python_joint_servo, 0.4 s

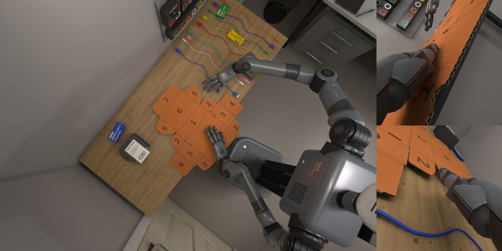R joints 18 55 -30 78 108 -42 -74, 580 -325 820, 22 16 -96, 53 81 26, 27, tips 58 103 74, 33 140 100, 6 153 102, -22 144 97. L joints -14 13 -42 93 -27 -12 10, 454 -1 780, 51 -9 -86, -58 70 -42, 27, tips 56 -104 73, 33 -142 98, 6 -153 102, -22 -144 97. Torso joints 739. Base. Camera 583 71 2068, 3 -7 -100, -89 -46 0
right.servo_j([0.321, 0.968, -0.530, 1.358, 1.892, -0.736, -1.295])
right.gripper.move(0.027)
right.move_thumb(0.058, 0.103, 0.074)
right.move_index(0.033, 0.140, 0.100)
right.move_middle(0.006, 0.153, 0.102)
right.move_ring(-0.022, 0.144, 0.097)
left.servo_j([-0.239, 0.226, -0.733, 1.627, -0.468, -0.206, 0.178])
left.gripper.move(0.027)
left.move_thumb(0.056, -0.104, 0.073)
left.move_index(0.033, -0.142, 0.098)
left.move_middle(0.006, -0.153, 0.102)
left.move_ring(-0.022, -0.144, 0.097)
torso.move(0.739)
base.move(0.000, 0.000, 0.000)

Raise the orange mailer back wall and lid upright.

right.servo_j([0.447, 0.817, -0.533, 1.100, 1.882, -0.809, -1.423])
right.move_index(0.034, 0.142, 0.096)
right.move_ring(-0.022, 0.143, 0.098)
left.servo_j([-0.313, 0.064, -0.599, 1.489, -0.601, 0.023, 0.070])
left.move_thumb(0.057, -0.103, 0.075)
left.move_index(0.033, -0.143, 0.095)
left.move_middle(0.006, -0.152, 0.102)
